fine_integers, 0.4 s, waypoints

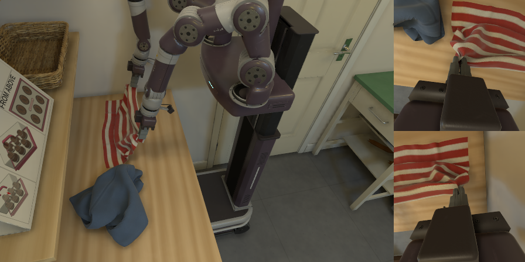R 420 -284 967, 29 0 -96, 0 -100 0, 2. L 415 60 965, 27 1 -96, 2 -100 -1, 8. Base. Camera 432 806 1755, -22 -66 -72, -97 24 7
42000,-28389,96746,31074,0,4527,249,41461,5971,96477,-31034,-245,-4336,777,0,0,0

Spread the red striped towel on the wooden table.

37461,-28408,93548,31237,19,3203,493,36854,5946,93310,-31166,-239,-3044,763,10,-21,3
